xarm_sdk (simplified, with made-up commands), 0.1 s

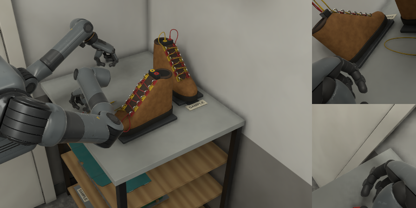R 437 233 22, -1 1 -100, -26 96 1, 6, tips 18 31 107, 25 62 109, 6 44 74, -13 40 67. L 647 355 107, -1 0 -100, -88 48 1, 5, tips 18 -31 107, 25 -62 109, 6 -44 74, -13 -40 67. Base. Camera -100 -944 951, 51 64 -58, 78 -62 0
right.set_servo_cartesian([437.0, 232.6, 22.5, 179.2, -0.5, -164.7])
right.set_gripper_position(51)
right.move_thumb(17.6, 30.8, 107.2)
right.move_index(25.4, 62.4, 108.5)
right.move_middle(5.6, 43.8, 74.4)
right.move_ring(-13.1, 39.9, 66.8)
left.set_servo_cartesian([646.6, 354.5, 107.3, 179.7, -0.3, -118.9])
left.set_gripper_position(48)
left.move_thumb(17.6, -30.9, 107.2)
left.move_index(25.3, -62.0, 109.0)
left.move_middle(5.6, -43.6, 74.4)
left.move_ring(-13.1, -39.9, 66.8)
base.move(0.0, 0.0, 0.0)

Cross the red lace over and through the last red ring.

right.set_servo_cartesian([437.1, 231.8, 21.2, 179.2, -0.5, -164.4])
right.move_thumb(17.6, 30.6, 107.2)
right.move_index(25.2, 62.5, 108.5)
right.move_middle(5.6, 44.1, 74.5)
right.move_ring(-13.3, 39.9, 66.4)
left.set_servo_cartesian([646.4, 354.4, 107.2, 179.7, -0.3, -118.9])
left.set_gripper_position(49)
left.move_thumb(17.7, -30.2, 107.2)
left.move_index(25.4, -61.3, 108.9)
left.move_middle(5.6, -43.7, 73.8)
left.move_ring(-13.1, -39.9, 66.9)
